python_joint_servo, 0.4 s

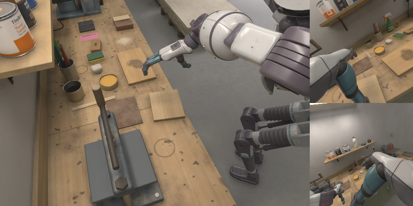R joints 142 43 -38 118 -85 90 -82, 502 -36 1449, 3 74 -67, 100 3 8, 119, tips 21 -14 152, 30 130 154, 6 130 155. L joints 25 129 21 138 77 -73 112, 587 329 1060, 14 2 -99, -74 -67 -11, 119, tips 22 45 130, 30 -160 131, 6 -160 131. Torso joints 312. Camera 278 1019 1708, 31 -58 -75, -89 -45 -3
right.servo_j([2.482, 0.749, -0.672, 2.054, -1.477, 1.568, -1.439])
right.gripper.move(0.119)
right.move_thumb(0.021, -0.014, 0.152)
right.move_index(0.030, 0.130, 0.154)
right.move_middle(0.006, 0.130, 0.155)
left.servo_j([0.429, 2.253, 0.371, 2.413, 1.337, -1.279, 1.959])
left.gripper.move(0.119)
left.move_thumb(0.022, 0.045, 0.130)
left.move_index(0.030, -0.160, 0.131)
left.move_middle(0.006, -0.160, 0.131)
torso.move(0.312)

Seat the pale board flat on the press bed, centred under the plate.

right.servo_j([2.482, 0.749, -0.671, 2.054, -1.476, 1.568, -1.439])
left.servo_j([0.308, 2.186, 0.281, 2.421, 1.186, -1.192, 1.895])
left.move_thumb(0.021, 0.044, 0.131)
left.move_index(0.030, -0.159, 0.130)
